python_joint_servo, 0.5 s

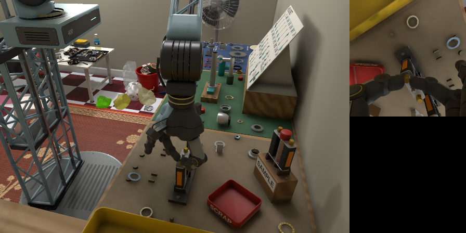R joints -4 72 -60 103 76 58 131, 588 -396 886, 0 0 -100, -76 64 0, 8, tips 0 -18 158, 30 98 175, 0 13 160, -30 107 171. Torso joints 620. Base. Camera 635 -916 1359, -10 84 -54, 99 12 0
arm.servo_j([-0.078, 1.254, -1.051, 1.792, 1.334, 1.014, 2.279])
arm.gripper.move(0.008)
arm.move_thumb(0.000, -0.018, 0.158)
arm.move_index(0.030, 0.098, 0.175)
arm.move_middle(0.000, 0.013, 0.160)
arm.move_ring(-0.030, 0.107, 0.171)
torso.move(0.620)
base.move(0.000, 0.000, 0.000)

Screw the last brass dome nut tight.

arm.servo_j([-0.038, 1.200, -0.979, 1.788, 1.267, 0.946, 1.457])
arm.gripper.move(0.012)
arm.move_thumb(0.000, -0.019, 0.158)
arm.move_index(0.030, 0.115, 0.165)
arm.move_middle(0.000, 0.016, 0.160)
arm.move_ring(-0.030, 0.118, 0.163)
torso.move(0.621)
